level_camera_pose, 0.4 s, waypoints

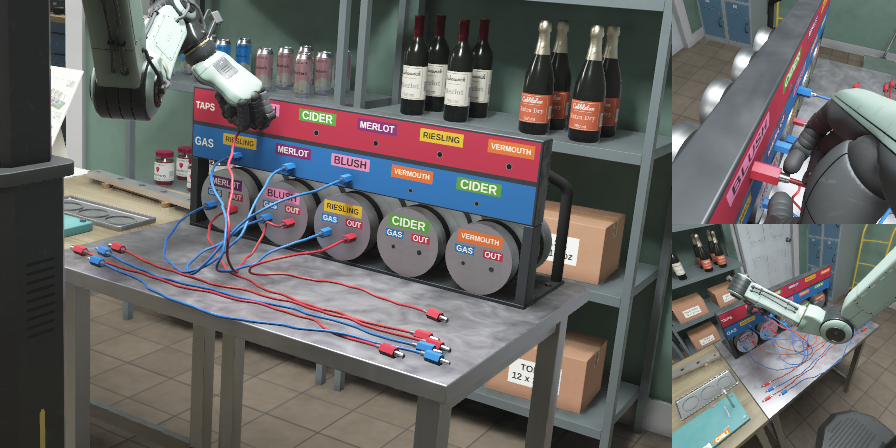R -151 317 1907, 15 88 45, 82 14 -55, 10, tips 22 35 129, 24 76 130, 8 52 90, -13 48 80. Base. Camera 558, 2 25 97, 100 -7 0
R462579727515588545582514445010t500500500i500500500m500500500r500500500 B500500500

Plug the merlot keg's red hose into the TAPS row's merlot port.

R462579726514588545583514446012i500502501 B500500499
